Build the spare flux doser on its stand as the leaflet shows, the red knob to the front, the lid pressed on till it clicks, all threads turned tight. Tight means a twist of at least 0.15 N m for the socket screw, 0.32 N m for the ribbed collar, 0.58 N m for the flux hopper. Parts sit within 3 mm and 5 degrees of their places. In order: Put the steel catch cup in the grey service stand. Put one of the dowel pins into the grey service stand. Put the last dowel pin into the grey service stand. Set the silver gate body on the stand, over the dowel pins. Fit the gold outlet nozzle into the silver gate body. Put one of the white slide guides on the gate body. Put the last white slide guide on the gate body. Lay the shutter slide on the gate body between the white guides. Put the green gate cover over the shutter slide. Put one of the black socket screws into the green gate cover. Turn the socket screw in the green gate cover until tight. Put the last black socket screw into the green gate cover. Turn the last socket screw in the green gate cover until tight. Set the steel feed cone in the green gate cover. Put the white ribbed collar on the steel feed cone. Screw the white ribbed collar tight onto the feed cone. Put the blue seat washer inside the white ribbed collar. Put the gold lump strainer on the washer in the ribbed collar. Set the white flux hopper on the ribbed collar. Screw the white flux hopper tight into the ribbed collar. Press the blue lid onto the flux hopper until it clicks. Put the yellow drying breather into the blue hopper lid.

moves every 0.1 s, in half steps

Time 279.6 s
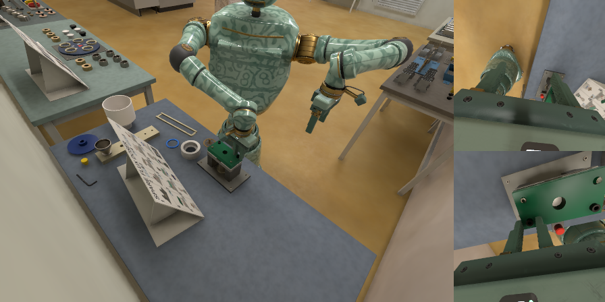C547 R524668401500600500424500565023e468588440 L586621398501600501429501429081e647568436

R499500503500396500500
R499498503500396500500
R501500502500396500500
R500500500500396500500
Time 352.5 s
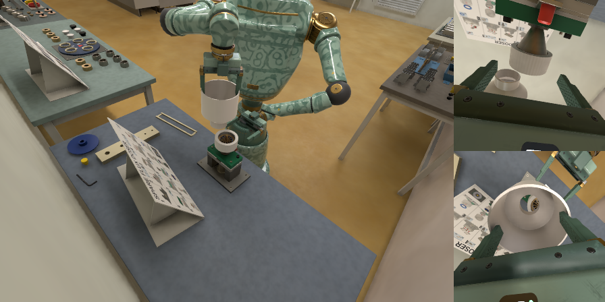C547 R502605414500600500600500510104e458567468 L520651417429500430570500429110e617611438

hold
hold
R516502486 L487504487
R535508471 L475508475
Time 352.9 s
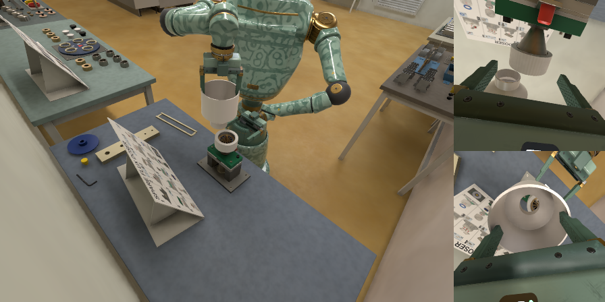C547 R502605414500600500600500510104e459568468 L520651417429500430570500429110e617611438

R545516466 L468508469
R540522468 L471506472e469494496
R525524481498500501500 L472502474
R508524493 L473500475502500499500
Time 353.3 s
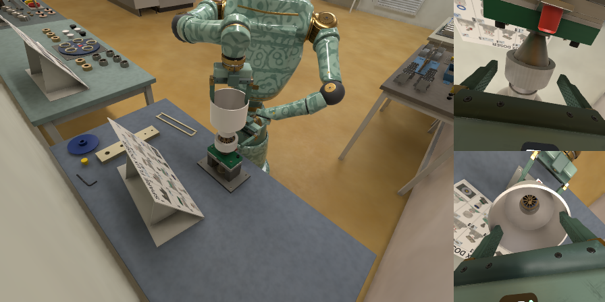C547 R511610407500600500599500510104e469570464 L513653410429500430570500429110e610610438

R500522500 L475500477
R501522502 L478498480
R501522502 L488498489
R501522502
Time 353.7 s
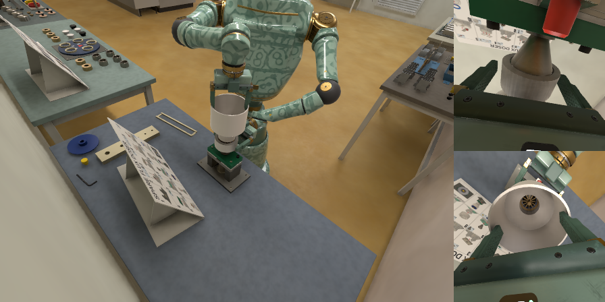C547 R511615407499600500599501510104e468574464 L509653406429501430570501429110e607610437

R501514502 L501500502
hold
hold
L500500500500500500460
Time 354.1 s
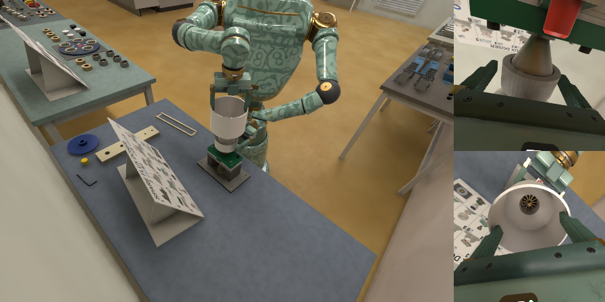C547 R511616407499600500599501510104e468575464 L509653406429501430570501429110e607610437

L500498500500500500460
L501498502500500500460
L501498502500500500490
L501498502500500500490
L501498502500500500490
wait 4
R500500500500540500500
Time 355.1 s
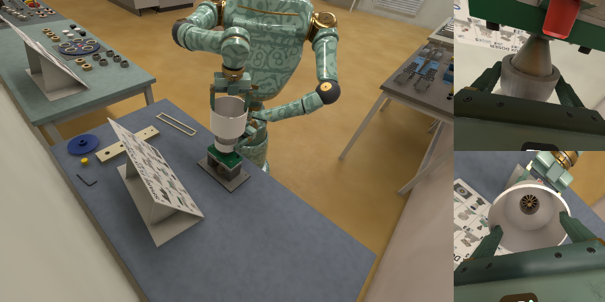C547 R511616407499600500599501510104e468575464 L509653406429501429571501429091e607610437

R500500500500582500500
R501500502500608500500
R501500502500614500500
R501500502500618500500
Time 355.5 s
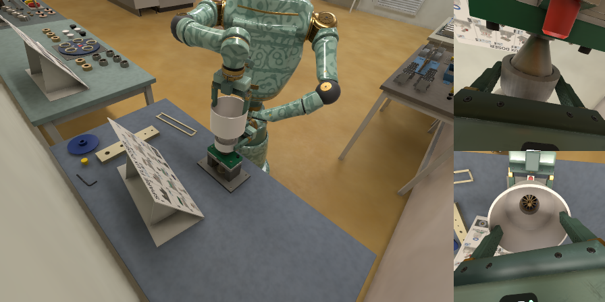C547 R511617407499600500583501445104e467570464 L509653406429501429571501429091e607610437

R501500502500620500500
R501500502500618500500
R501500502500618500500
R500500500500616500500
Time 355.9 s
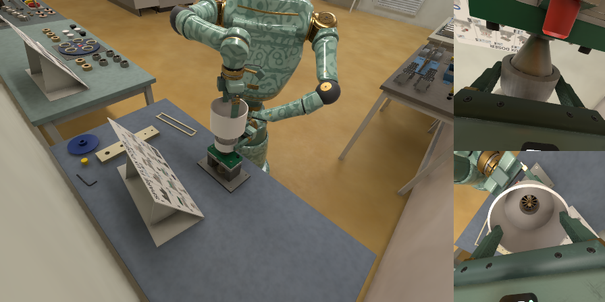C547 R511617407500600500523500403104e467564465 L509653406429501429571501429091e607610437

R500500500500618500500
R501500502500618500500
R501500502500618500500
R501500502500618500500e510464505 Le502500499
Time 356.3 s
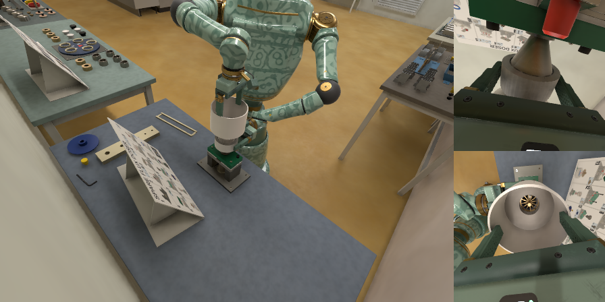C547 R511617407500600500434500425104e468558466 L509653406429501429571501429091e607610437

R501500502500618500500
R501500502500618500500
R501500502500618500500
R501500502500618500500e508490499
